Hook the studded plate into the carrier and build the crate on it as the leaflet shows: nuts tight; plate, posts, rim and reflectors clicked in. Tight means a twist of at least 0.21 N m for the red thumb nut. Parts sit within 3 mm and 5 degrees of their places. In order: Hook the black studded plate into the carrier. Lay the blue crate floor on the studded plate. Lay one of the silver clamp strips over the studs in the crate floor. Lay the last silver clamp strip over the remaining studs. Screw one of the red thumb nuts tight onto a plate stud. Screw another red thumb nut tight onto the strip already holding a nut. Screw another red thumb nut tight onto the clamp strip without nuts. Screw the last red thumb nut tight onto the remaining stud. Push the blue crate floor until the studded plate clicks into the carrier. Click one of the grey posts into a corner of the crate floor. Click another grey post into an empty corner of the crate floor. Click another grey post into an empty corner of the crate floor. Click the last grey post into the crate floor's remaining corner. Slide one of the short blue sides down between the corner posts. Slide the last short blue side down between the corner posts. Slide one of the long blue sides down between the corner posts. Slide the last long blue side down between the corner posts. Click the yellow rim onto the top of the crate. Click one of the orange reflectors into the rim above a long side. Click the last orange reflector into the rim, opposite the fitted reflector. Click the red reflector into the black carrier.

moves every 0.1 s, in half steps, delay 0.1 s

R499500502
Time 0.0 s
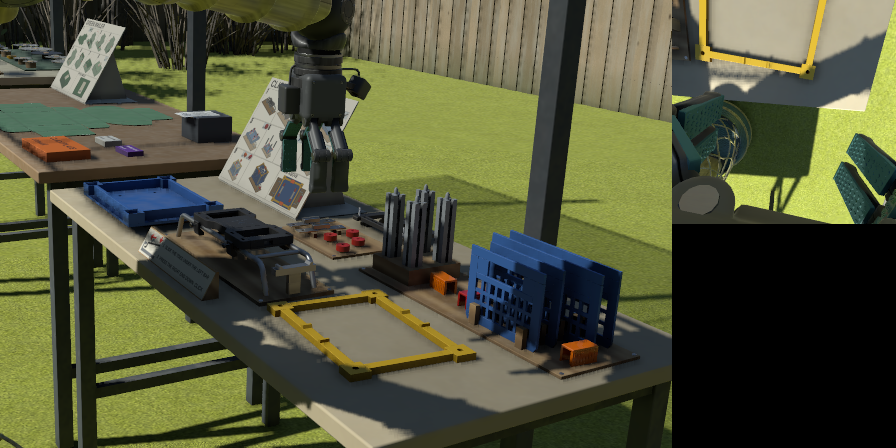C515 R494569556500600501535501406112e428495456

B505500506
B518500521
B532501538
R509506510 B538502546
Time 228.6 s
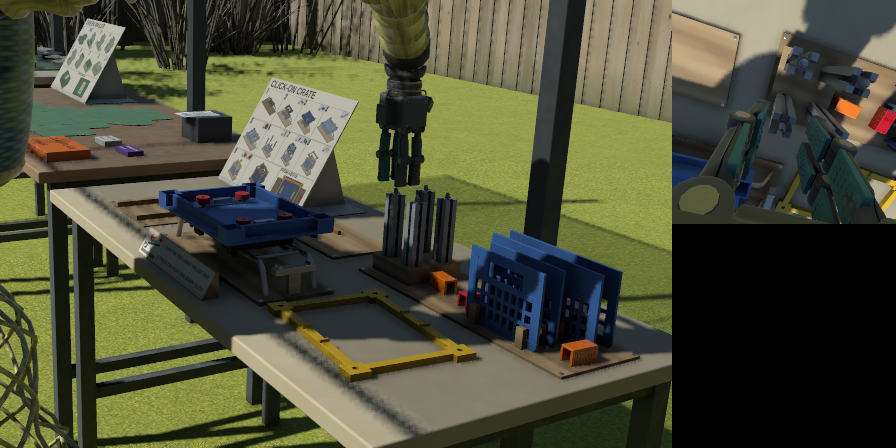C515 R531590667499600500554500416040e505493556

hold
R500504500
R496528499
R492554497
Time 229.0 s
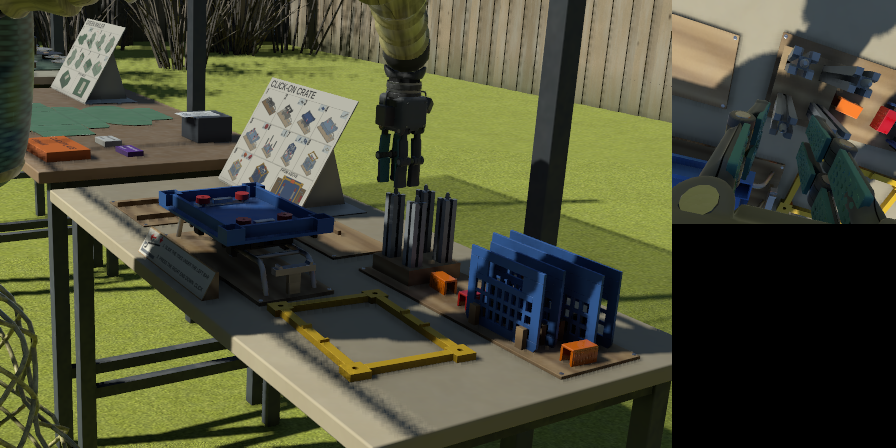C515 R530590668499600500553500416040e505493556

R494560500e502532505
R497552501e502534505
R498532499e501520503
Re500502500
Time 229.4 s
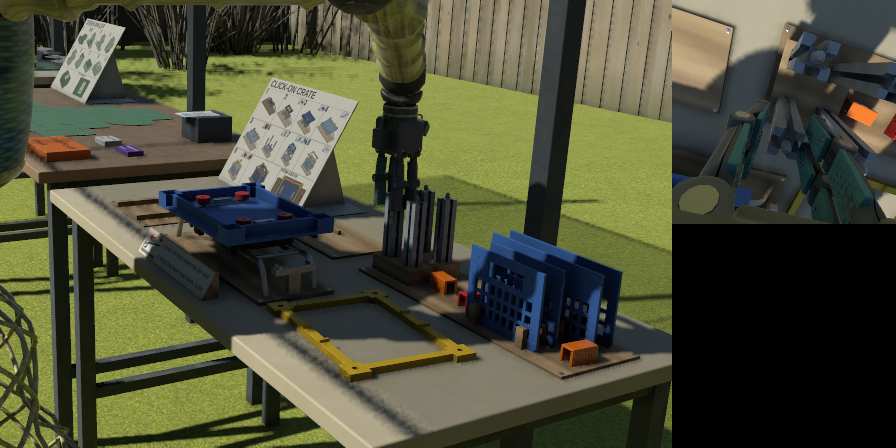C515 R529602667499600500554500416040e506499558

hold
R499498502502500501460
hold
R500500500500500500500
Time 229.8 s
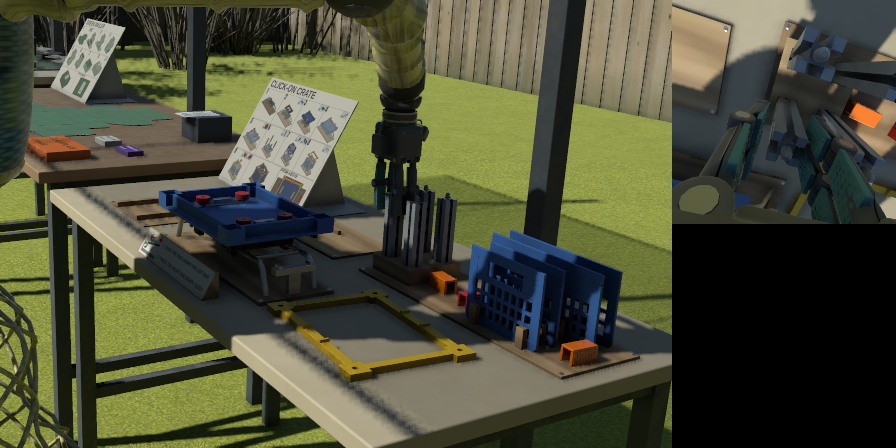C515 R529603667499600501553501416037e506499558

hold
hold
hold
R500470500
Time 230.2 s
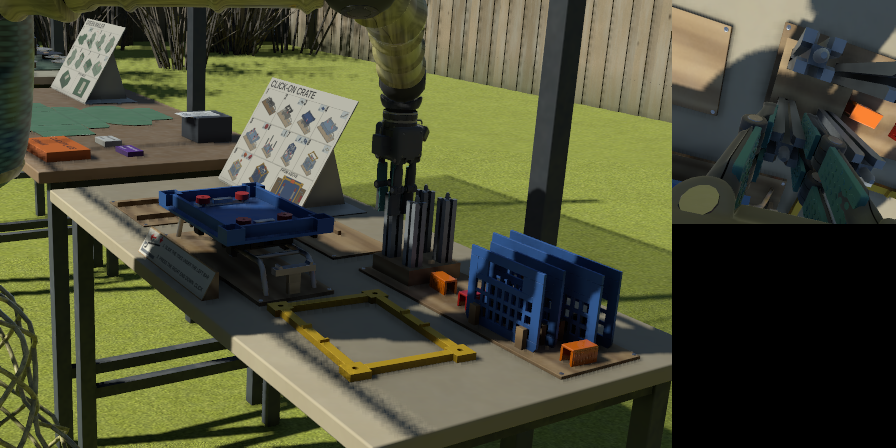C515 R529603667499600501553501416025e506499558

R496440501e498472489
R477422505e497464486
R455422507e495458490
R434432512e494458492
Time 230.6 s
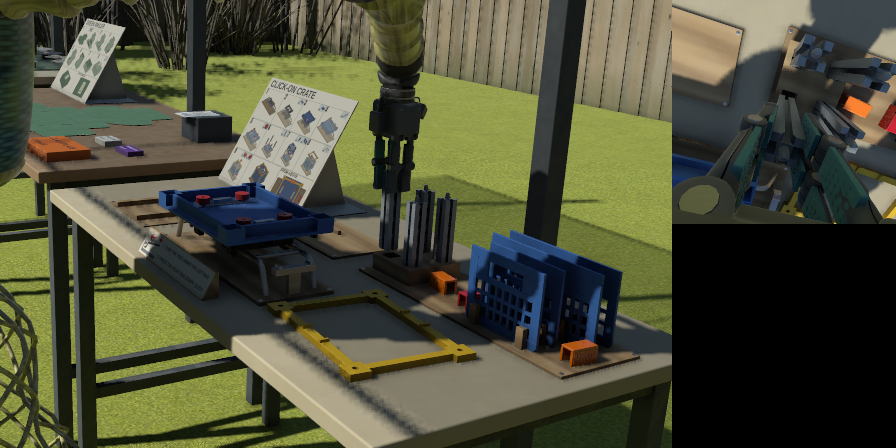C515 R526591668499600501553501415025e506494555

R417446517e496466501
R408456518e496470505
R407460518e496472511
R404464519e496474516
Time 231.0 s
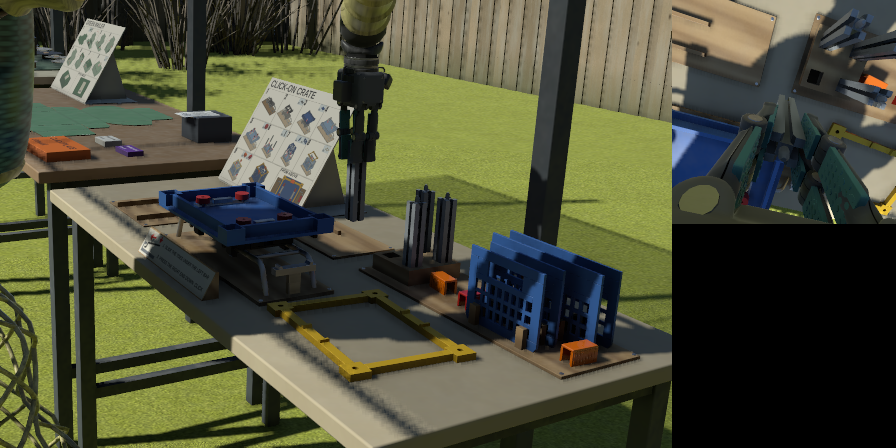C515 R508579671500600501554501416025e504486555

R402468518e497478520
R402472518e496476522
R402476518e497478526
R400480519500500500500e497480533
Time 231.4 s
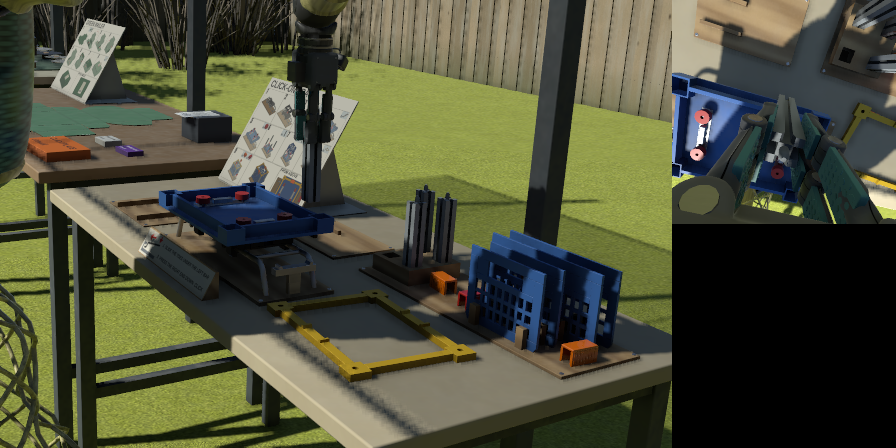C515 R487572674500600501554501416025e504480558

R400482519e496482541
R400486519e495482543
R400486519e494480547
R398486519e494484553
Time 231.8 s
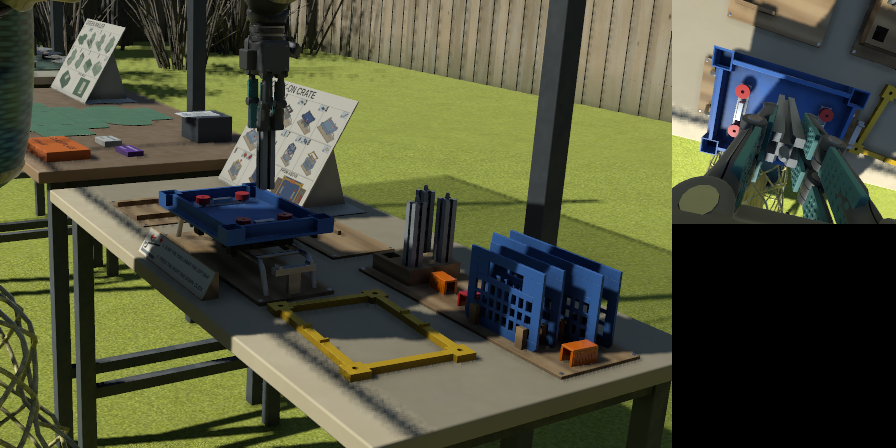C515 R465569678500600501554500416025e502475567

R400486519e492484557
R400488519e489482560
R400488519e488484562
R400492519e486486569
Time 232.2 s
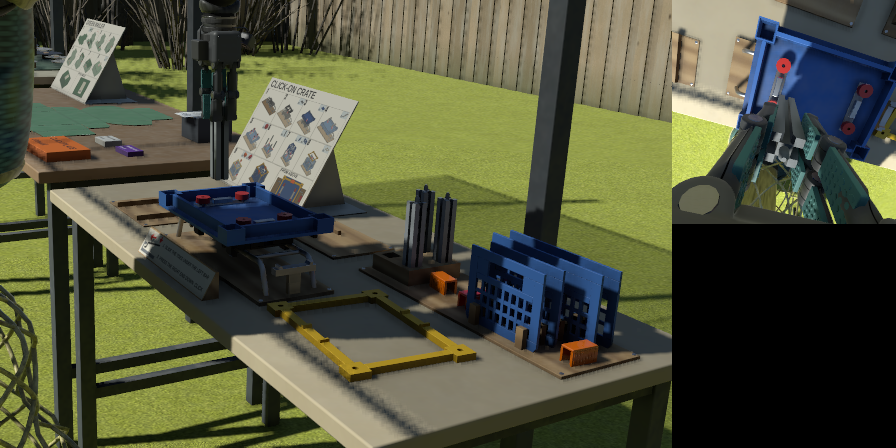C515 R442566681500600501554500416025e500471580

R405504517e485494571
R428532512e488512564
R452552508e495526549
R478540503502500501500e499522527
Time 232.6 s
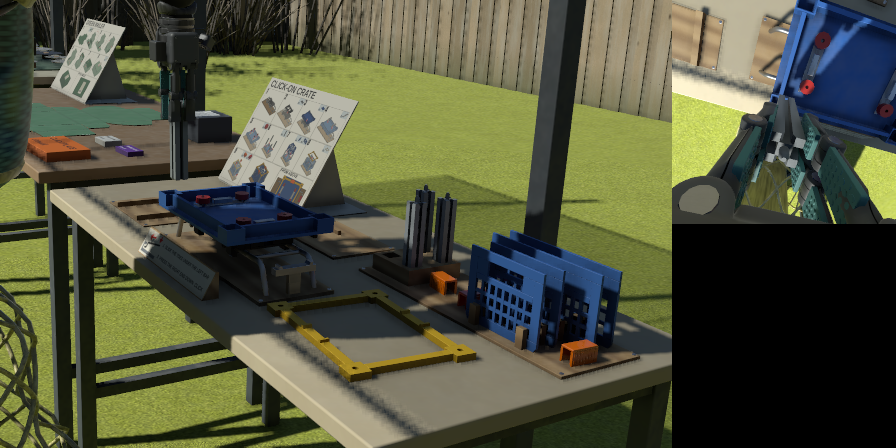C515 R424569684500600500554500416025e497470595

hold
hold
R500498500
R499500502
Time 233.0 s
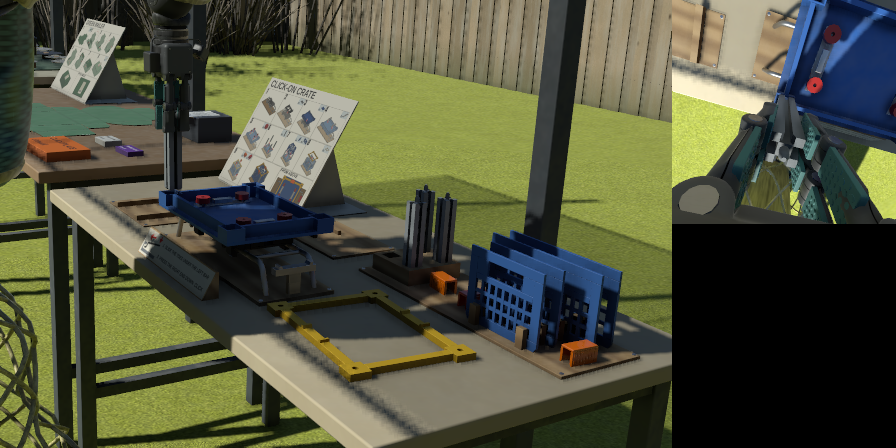C515 R422573684500600501554501416025e497473598

R498506499499498502500
R495516496
R495534496501500503500
R498544499e507532505
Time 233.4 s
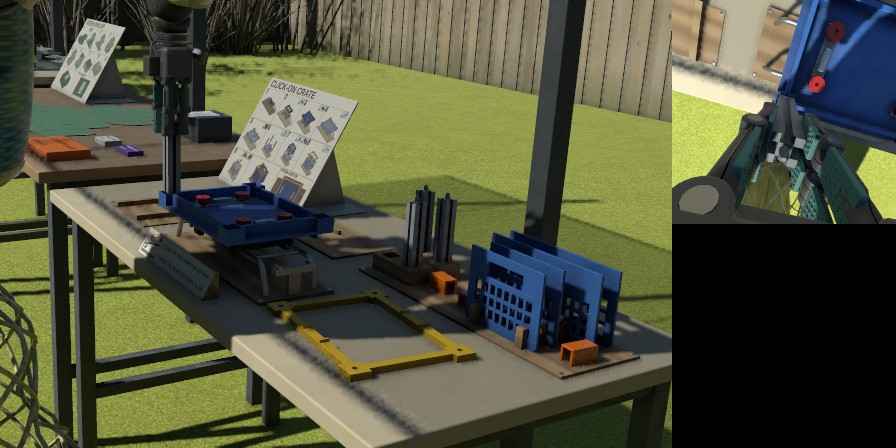C515 R422575684499600501554501416025e497474599

R500528500
R500504500
hold
hold
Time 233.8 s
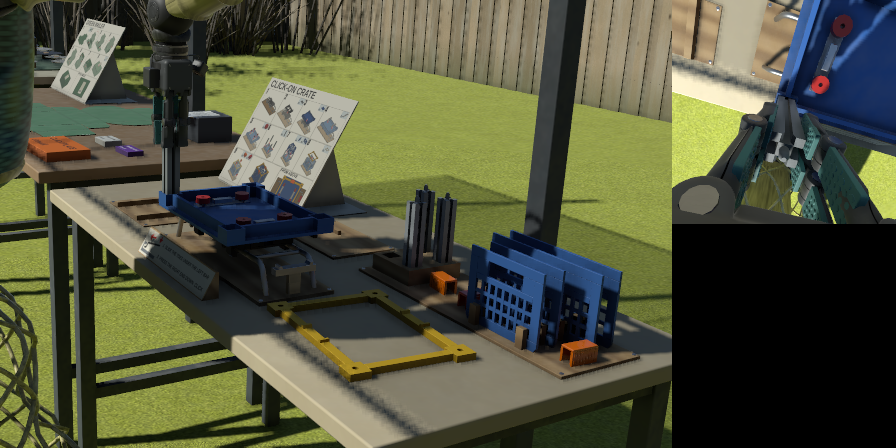C515 R422580684498600501554502416025e498478599

R499500502500500500510
R500500500500500500509
hold
hold
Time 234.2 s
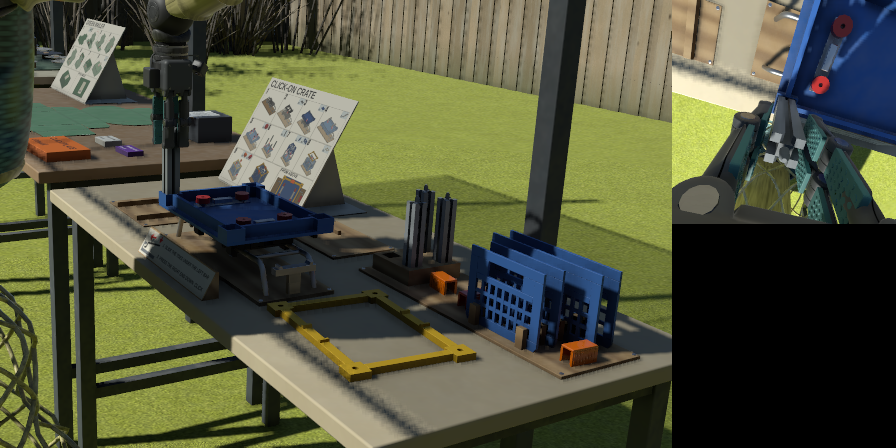C515 R422580684498600501554502416034e498478599

R500484500
R499454502e498476489
R497432501e495462483
R500422500e492454480
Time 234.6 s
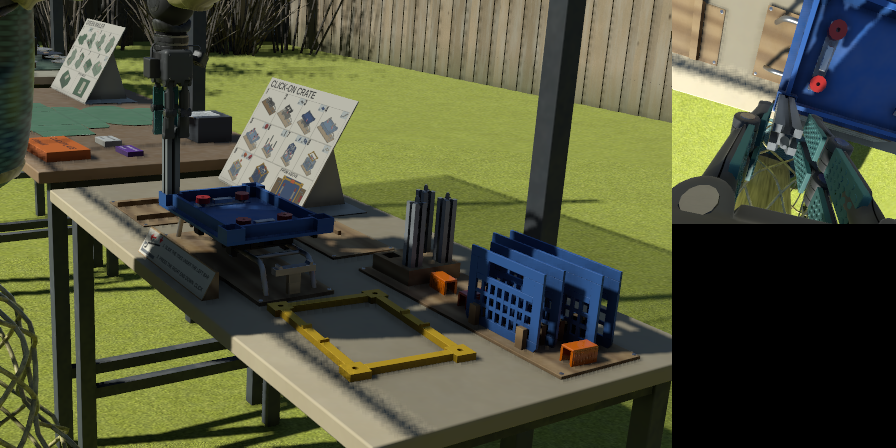C515 R422573684498600501554502416034e497475598

R517424495500500500506e496458464
R547434487e505472440
R573460479498500499500e510486429
R590490473e514506424
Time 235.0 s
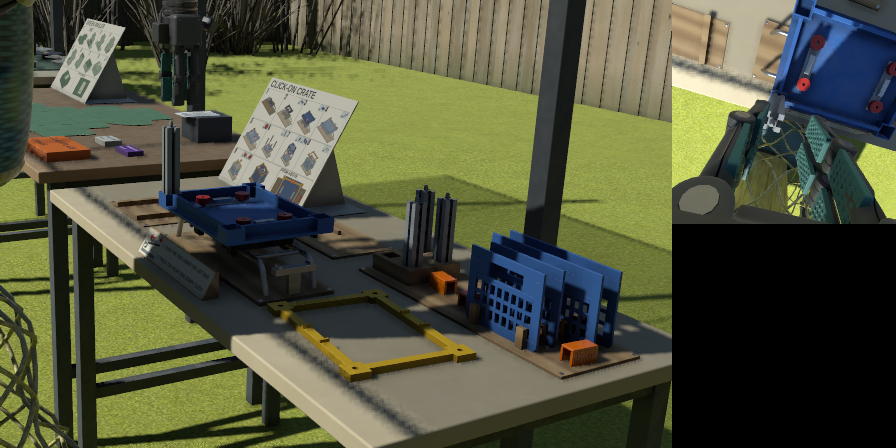C515 R429558682498600501554502416040e497467589

R597508473e517520423
R599514474e514520426
R599516472e510518431
R599516474e508520435
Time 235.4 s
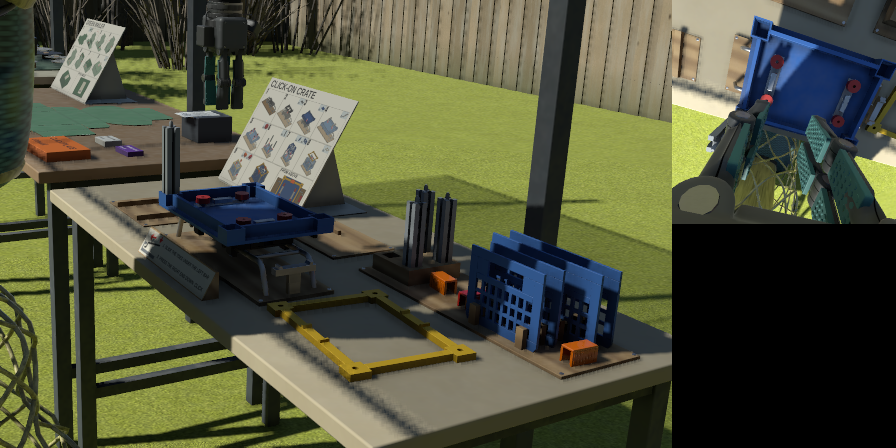C515 R450560676498600501554502416040e501469573

R599514474e506522443
R599514474e504518442
R599514474e502516448
R597514473e501518456
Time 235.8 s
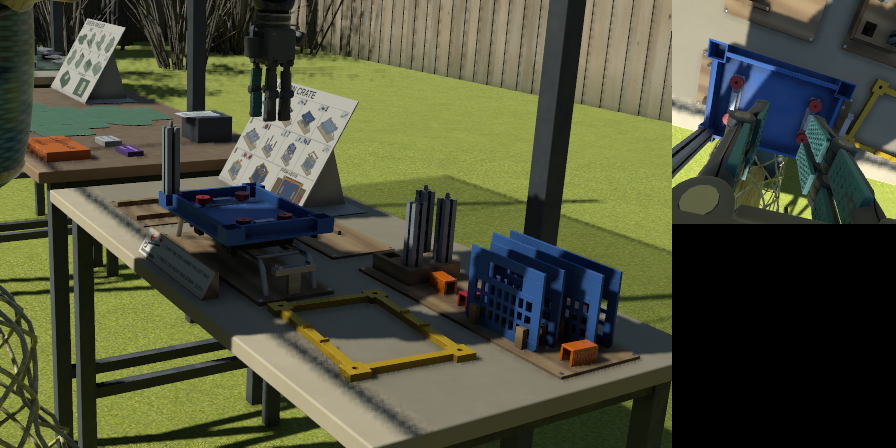C515 R473563671498600501554502416040e502474559

R597516473e500516458
R599516474499500497500e500518464
R599514472e500518470
R599514474e500518470
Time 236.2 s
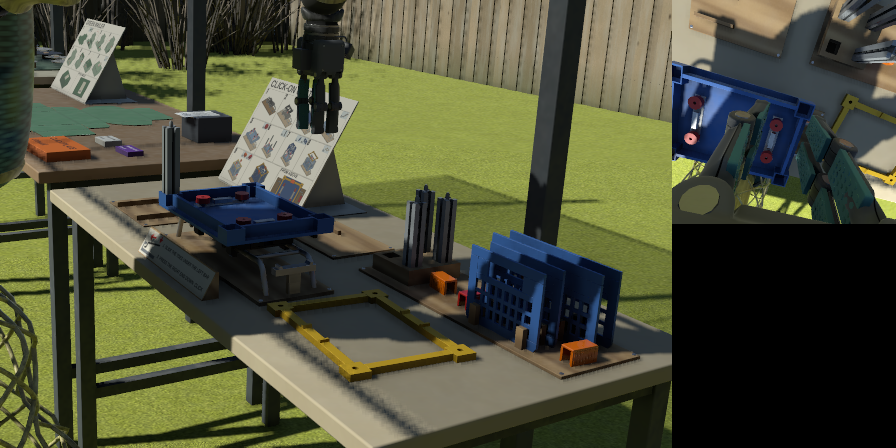C515 R495567665499600500554501416040e503478549

R599514474e500516477
R599514474e500516481
R599516474e501516485
R597520473499502497500e501518490
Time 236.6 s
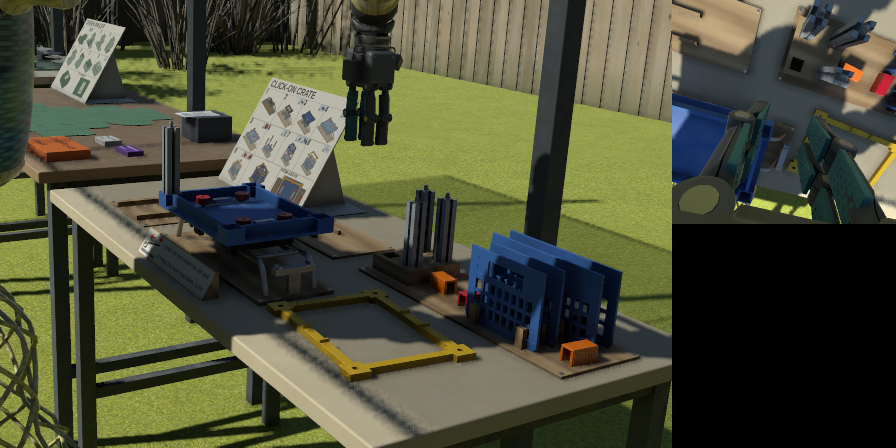C515 R517570659499600500554501416040e503482543

R589532477e503524497
R579550482e505530504
R558568487e507534511
R528578493e507538511
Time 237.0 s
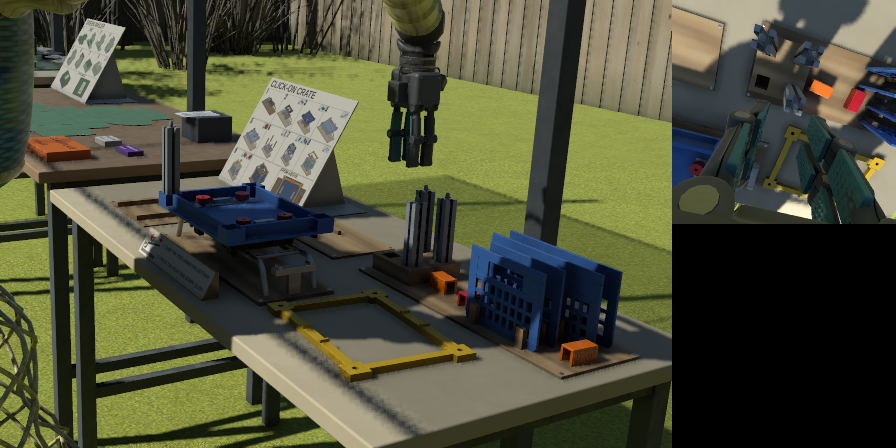C515 R536579654499600500553500415040e503488543

R506560500
R497528503
hold
hold
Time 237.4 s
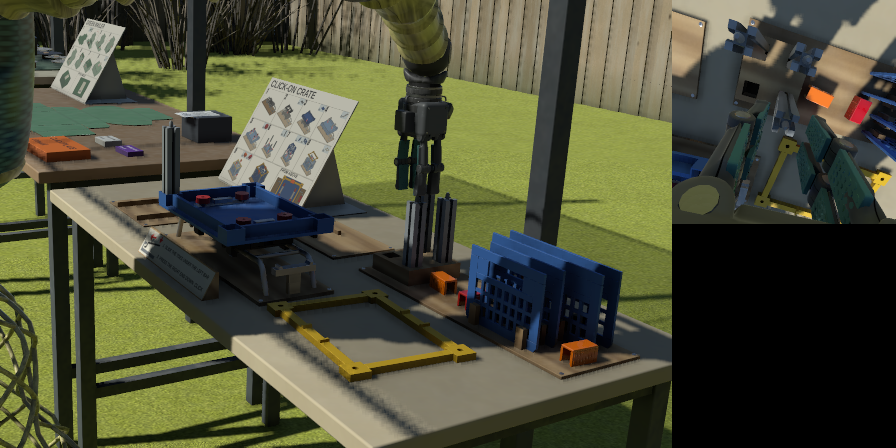C515 R538590654500600500553500415040e504493545

hold
R501530498
R501556498502500501500e503530503
R500564500e504534508
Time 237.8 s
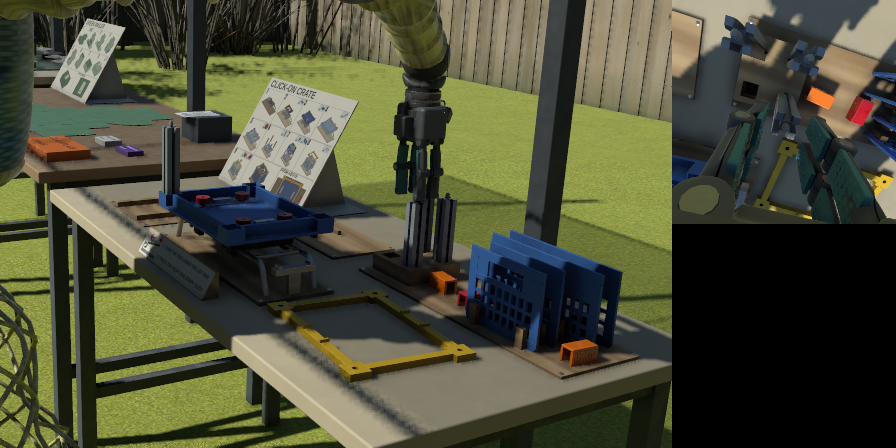C515 R538594654500600500553500415040e505494545

R500552500e502528505
R498530499500500500500
hold
hold
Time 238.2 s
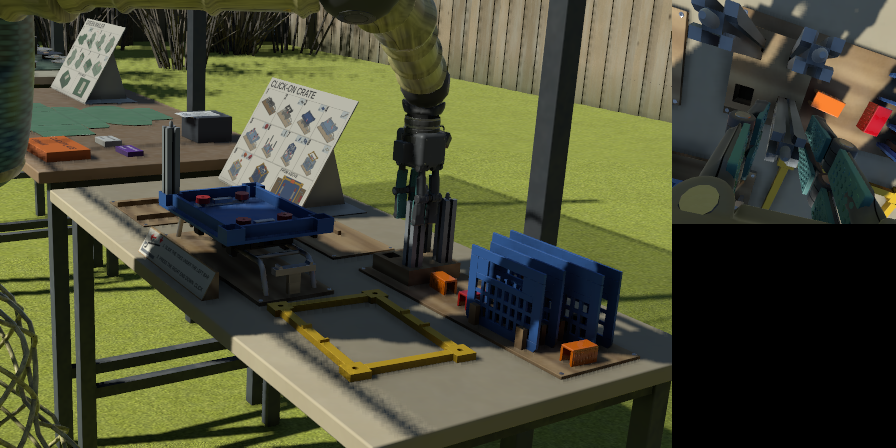C515 R538603653499600501553501415040e505500546

R499498502500500500460
hold
hold
hold
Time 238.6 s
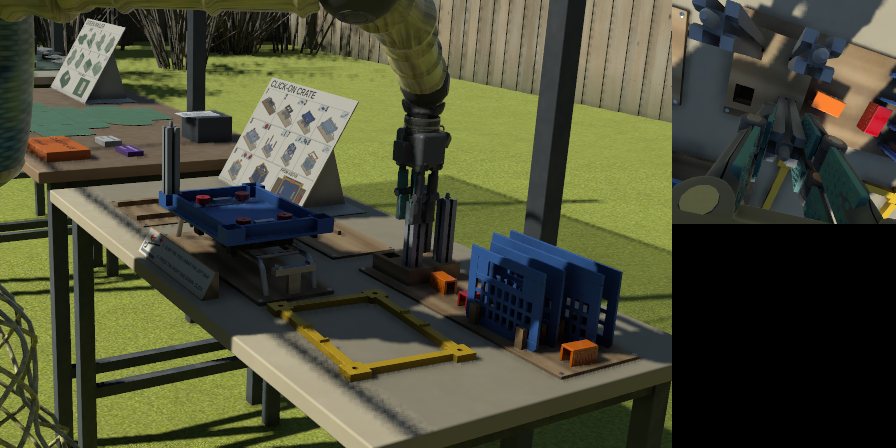C515 R538603654499600501553501415025e505500546

hold
hold
R500470500
R497442503
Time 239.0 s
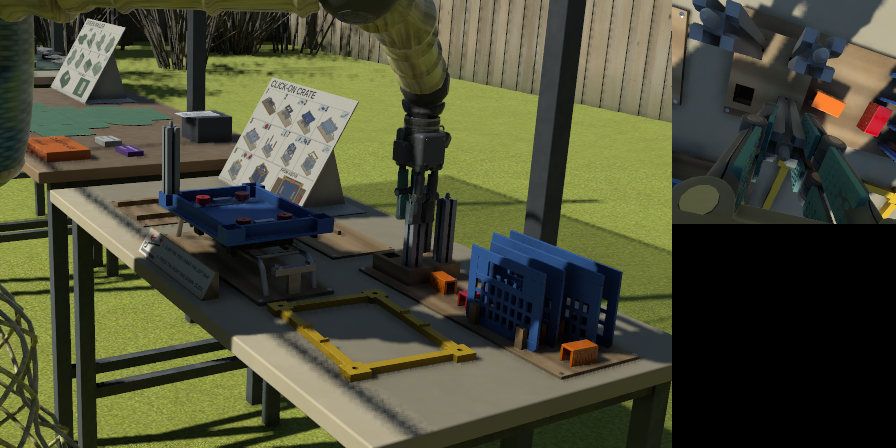C515 R538603653499600500553501415025e505500546

R480426514e496468492
R461430526
R443444539
R431456552e501474528
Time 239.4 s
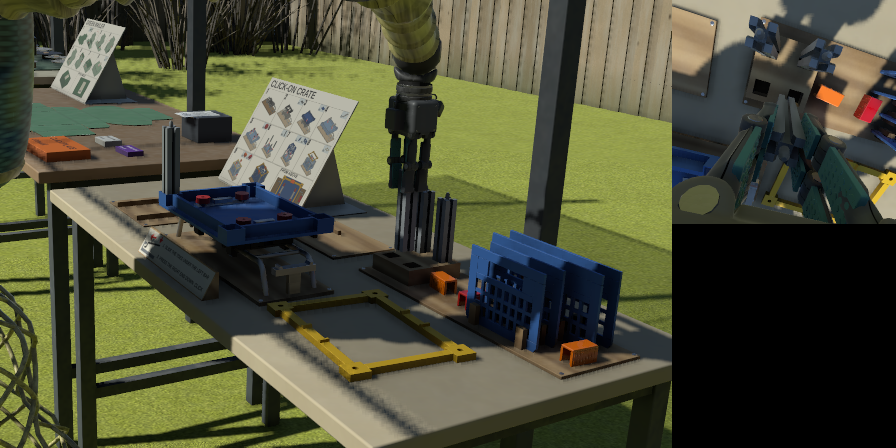C515 R533588657499600501553501415025e505493545

R422468557e502480537
R420474558e502484541
R420476558e502484543
R420476558e501486545
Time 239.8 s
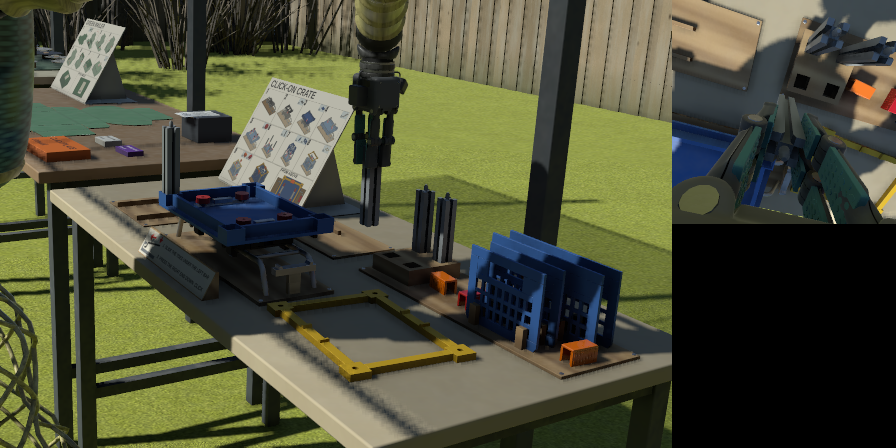C515 R515581669499600500553501415025e505488553

R420474558e499480551
R422474557e498482552
R420474556e497484556
R420476556e495480556
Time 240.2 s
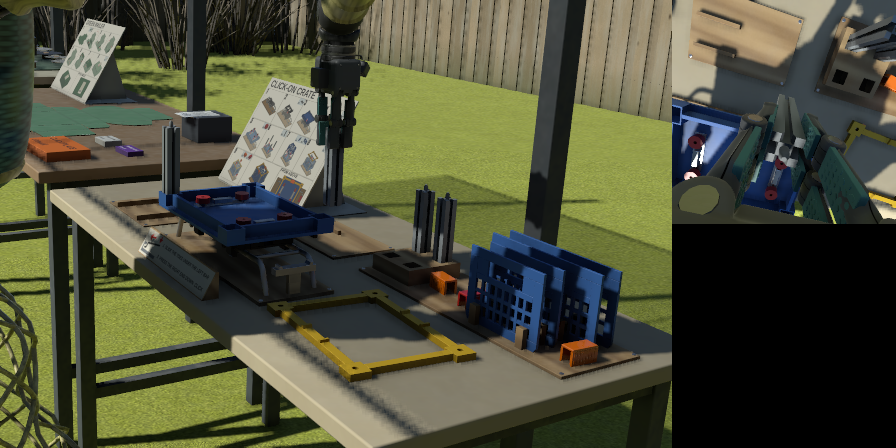C515 R498575682499600500553501416025e504484564

R420476556e494482559
R422474557500498500500e492486563
R422474557e490484564
R420476556e487482566
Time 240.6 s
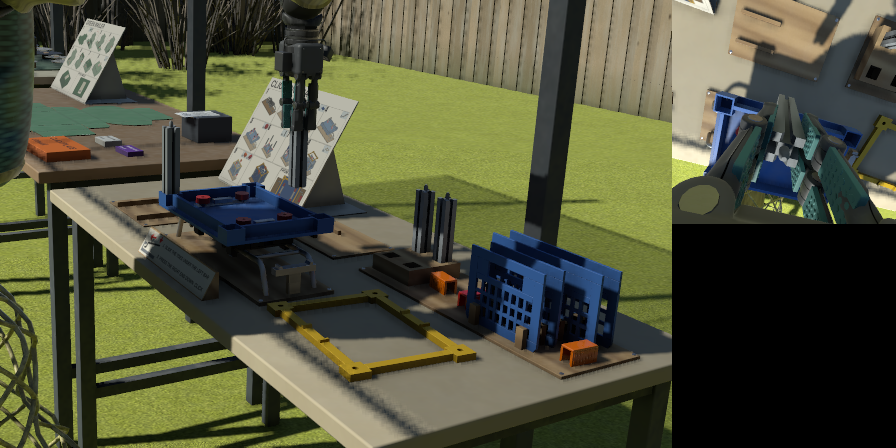C515 R480570694499600500554500416025e503480578

R420482558e485484567
R422492557e484492569
R440520544e490512558
R460544528
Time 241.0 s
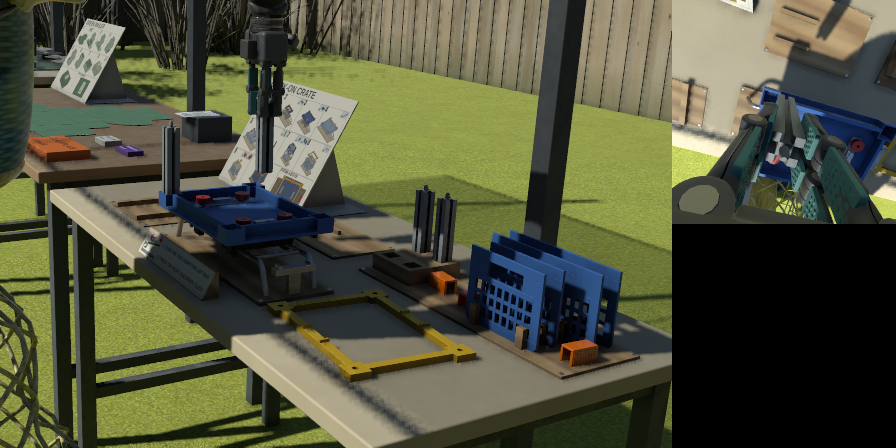C515 R463567706499600500554500416025e499477593

R483538513
hold
hold
hold
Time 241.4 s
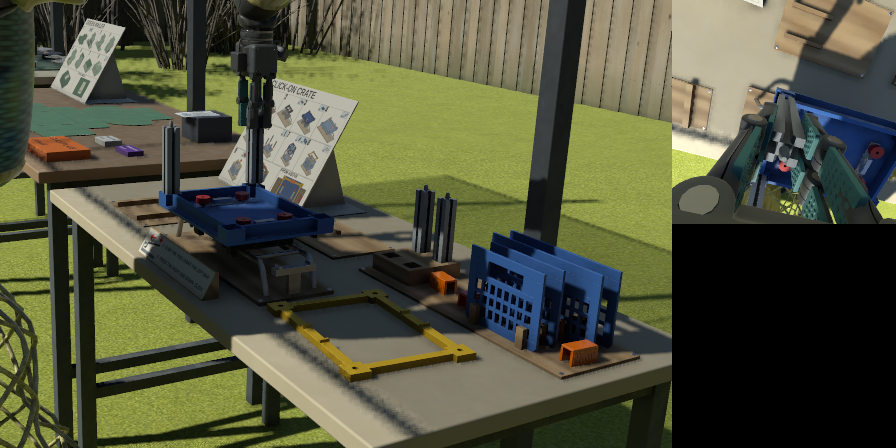C515 R459573708499600500554501416025e498480599

R497504501502498501500
R499512502
R500530500502500501500
R500542500e503526503
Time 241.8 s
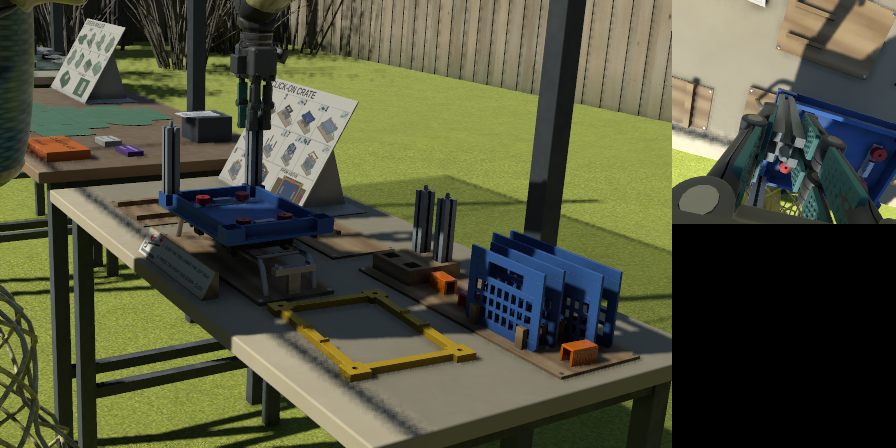C515 R459575708498600501555502416025e498481599

R500528500
R500506500
R498498499
hold
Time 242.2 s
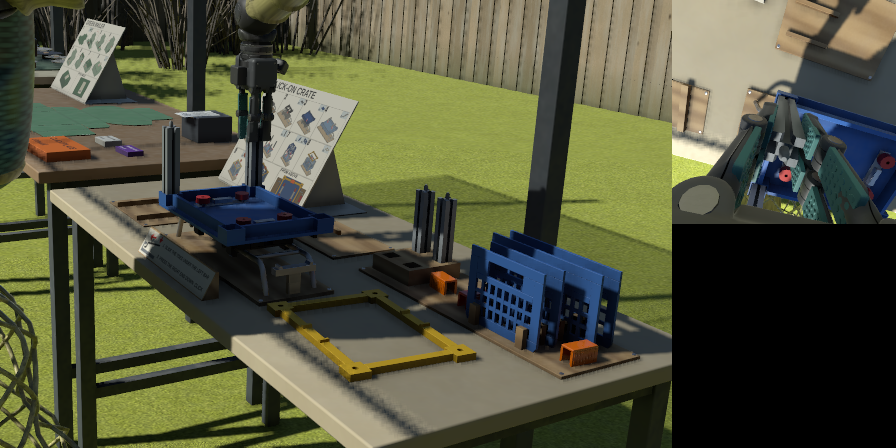C515 R459580708498600501555502416025e499484600

hold
R498498499500500500510
R498498499500500500509
hold
hold
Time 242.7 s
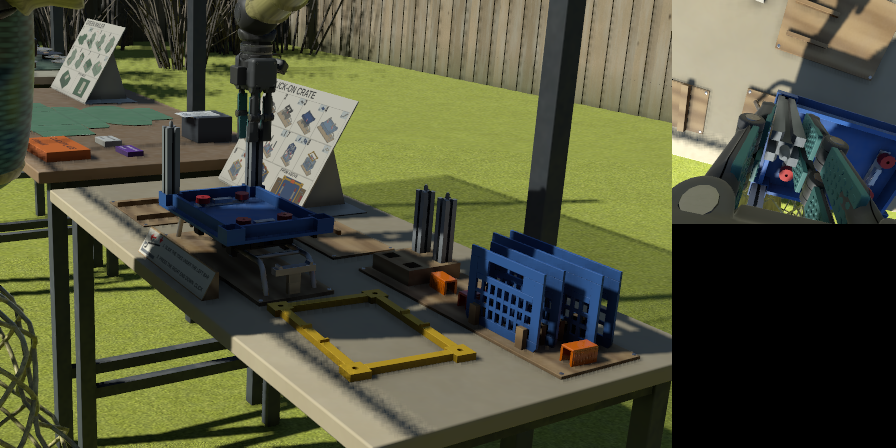C515 R459580708498600501555502416035e499484600

R500484500
R500454500e499478491
R500430500e498468487
R503420499e495456485
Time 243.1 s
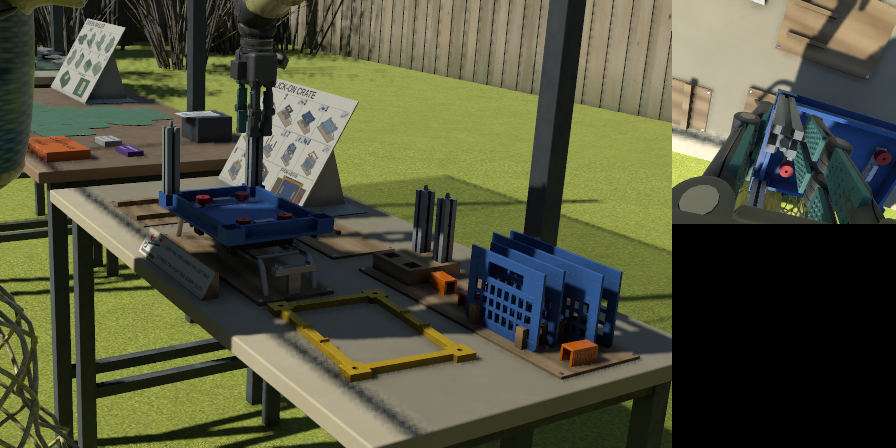C515 R459575708498600501555502416034e499482599

R522432491500500500506e499466474
R557452478e505480457
R582480468e511496445
R596502462498500499500e514514448
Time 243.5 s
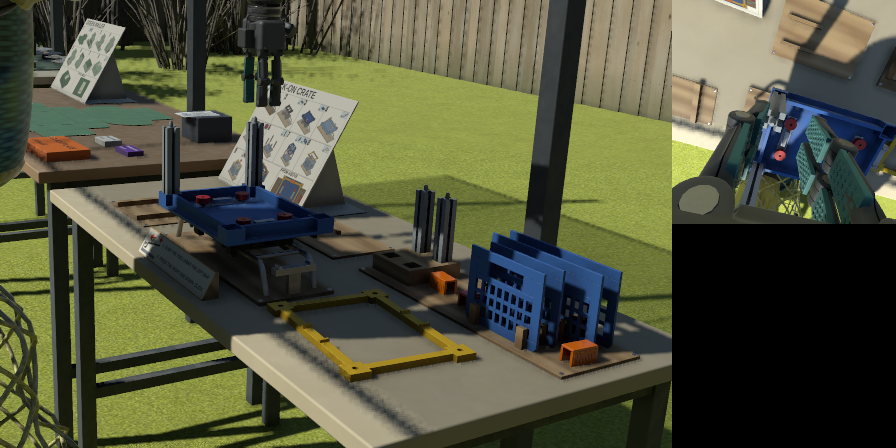C515 R465561706498600502555502416040e499475592

R596516462e514520450
R596520464e511516451
R596520462e510518455
R596520462e509520457
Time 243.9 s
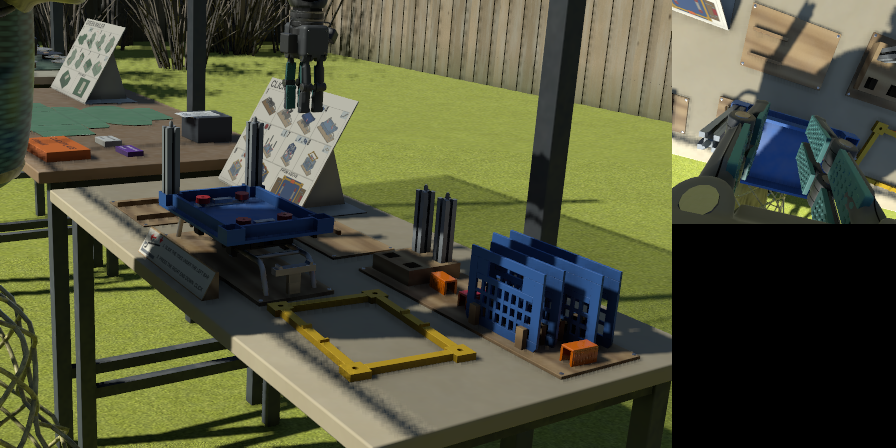C515 R487563698498600501555502416040e502478581

R596522462e508520460
R596520462e506516466
R596520464e506520472
R594520464499502497500e505522474
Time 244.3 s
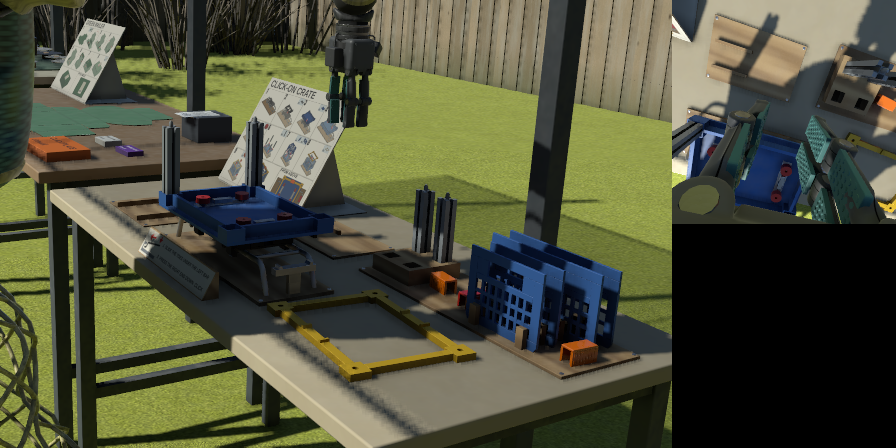C515 R508568690498600501555502416040e504482572

R596522462e505522480
R596522462e504520482
R591530465e504524489
R582546468e505534493
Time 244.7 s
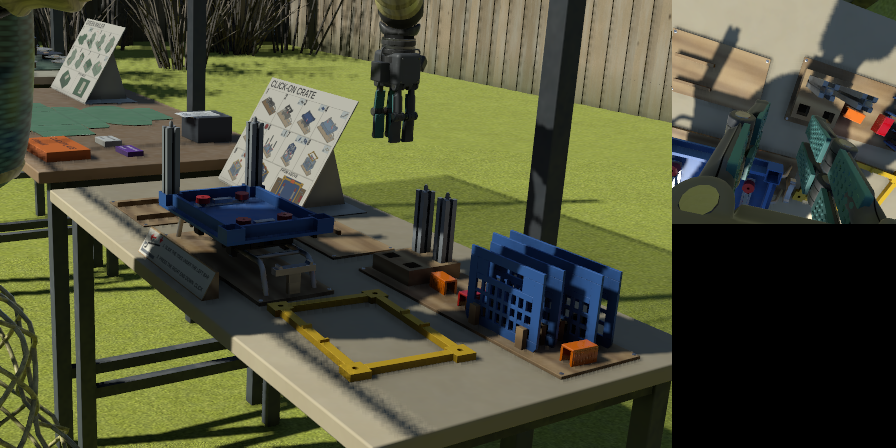C515 R530573682499600501554501416040e505487567

R563562478499500497500e504536501
R534574489e504536512
R510560497e503530510
R497530501
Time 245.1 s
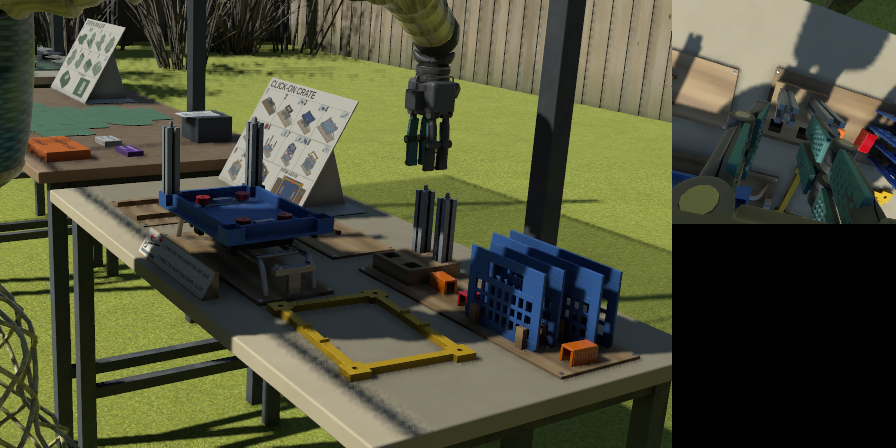C515 R544586677499600500554500416040e506495567

hold
R497498501
hold
R500510500
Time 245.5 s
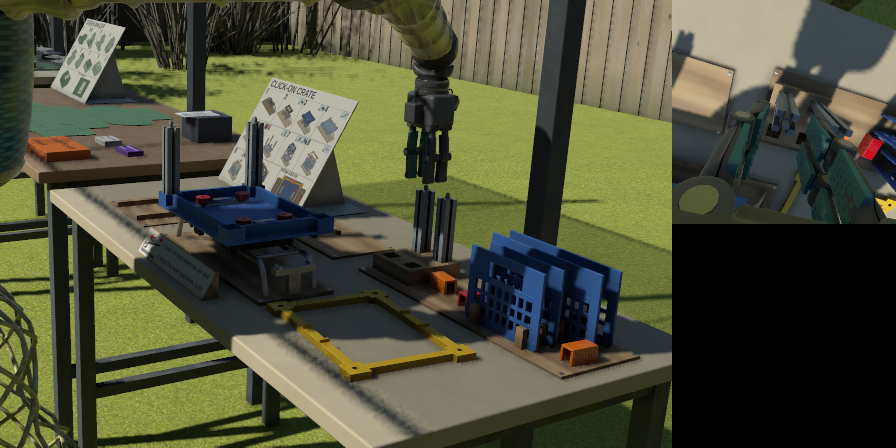C515 R544590677500600500554500416040e506497568

R500528500
R498542499501502503500
R500544500
R500540500e500526500
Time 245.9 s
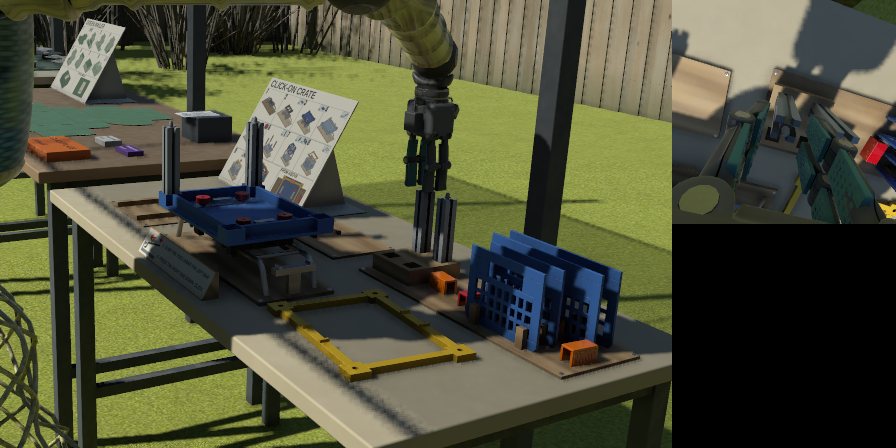C515 R544595677499600500553501416040e506499569

R498536499e501528503
R498528499
R499512502
hold
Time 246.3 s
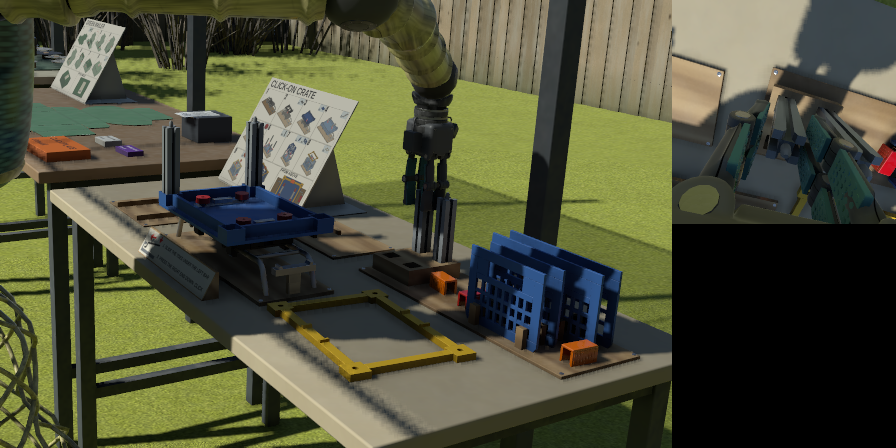C515 R544603677499600500553501415040e506504570

hold
R500498500500500500460
hold
hold
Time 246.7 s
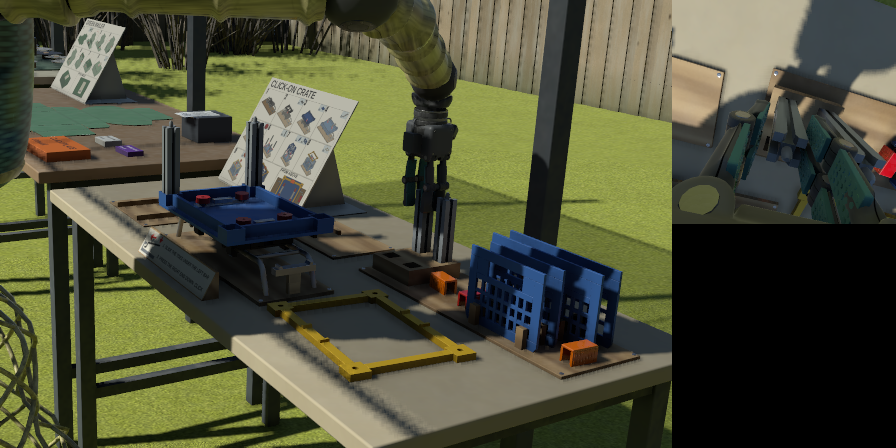C515 R544604677499600501553501415040e506504570

hold
hold
hold
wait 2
R500470500
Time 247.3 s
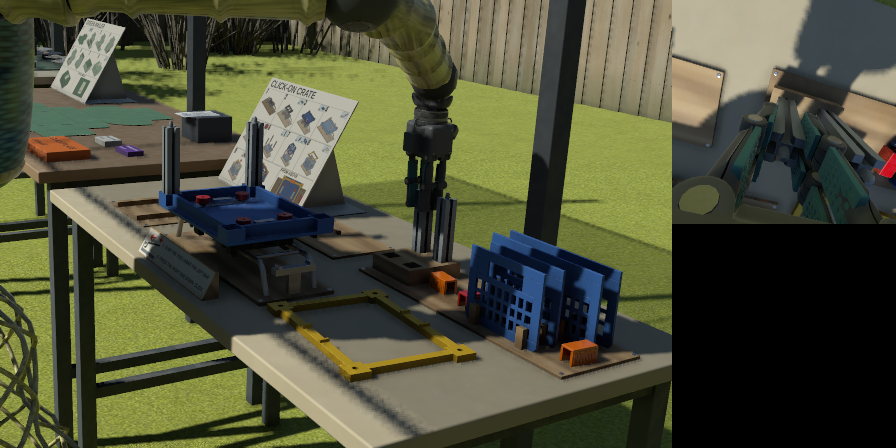C515 R544604677499600501553501415025e506504570

R496440499
R478422490e498456470
R455424477e498460453
R436436466e496458441
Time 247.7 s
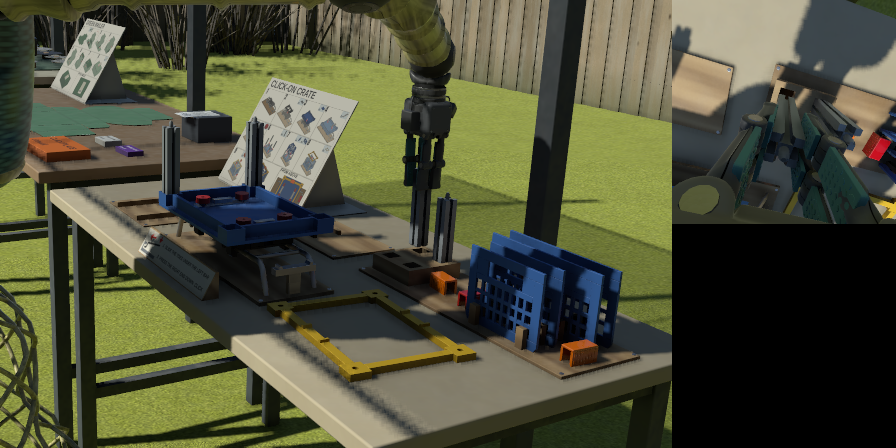C515 R541591675499600501553501415025e506498566

R421450459e494464434
R412462456e493468438
R410466455e491472437
R410468455e490478439
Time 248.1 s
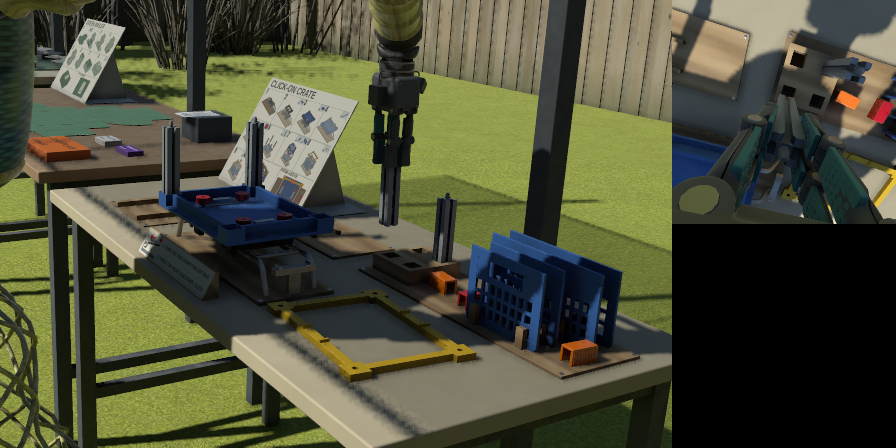C515 R524580666500600501553501415025e505490553

R410470455e489478443
R410470455e488480445
R408474454e487484447
R406476454499498504500e487482448
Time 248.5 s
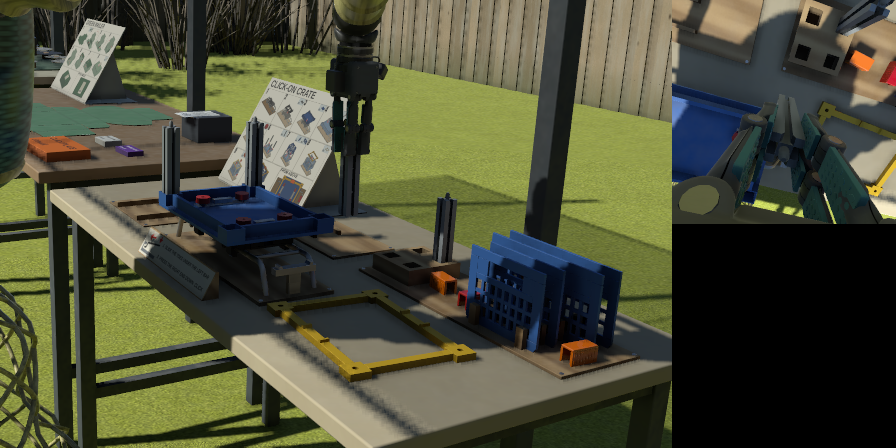C515 R505573656500600501553501415025e503485540

R407480452e486486455
R407482452499500502500e486490455
R406484454e487492459
R406484454e487492459
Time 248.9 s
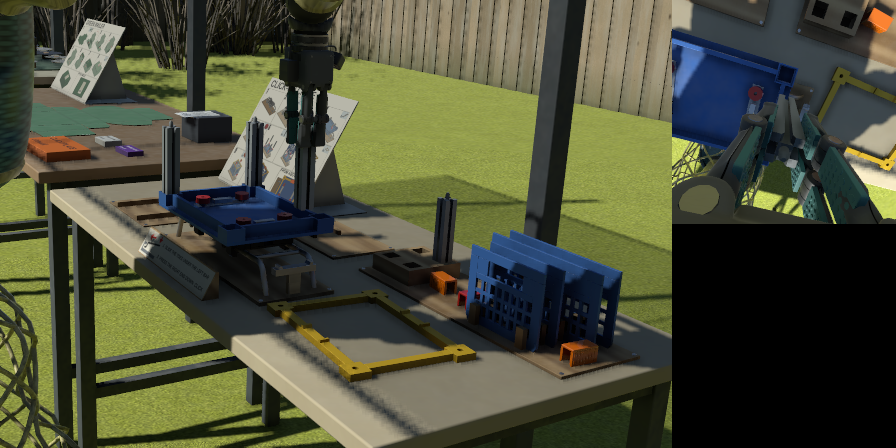C515 R485569645499600501554501416025e500482529

R407486452e486492461
R404490453e489494466
R410500455e492500476
R429528466499498502500
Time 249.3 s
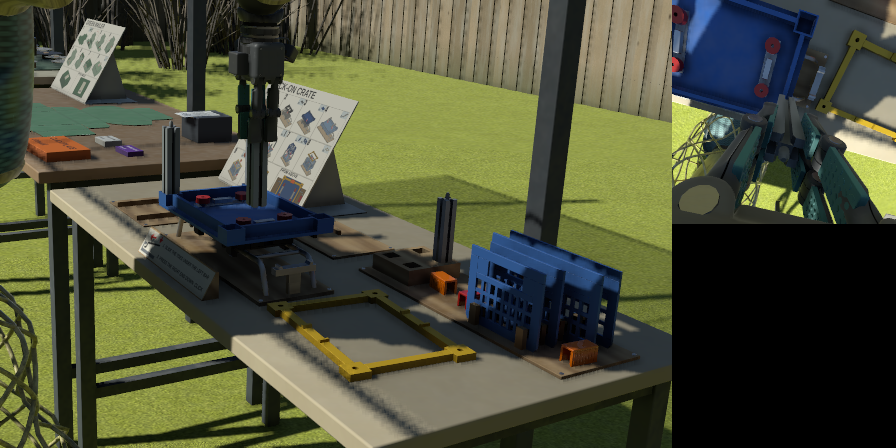C515 R465566634499600501554501416025e497480521

R453550477
R477538487
R492514497
hold
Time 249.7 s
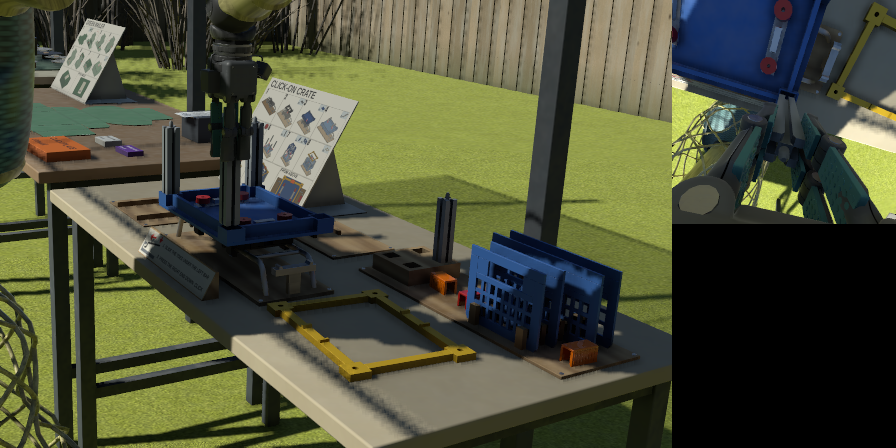C515 R457573629499600501555501416025e497483520

hold
R506502502
R511510500
R509530499e504522501
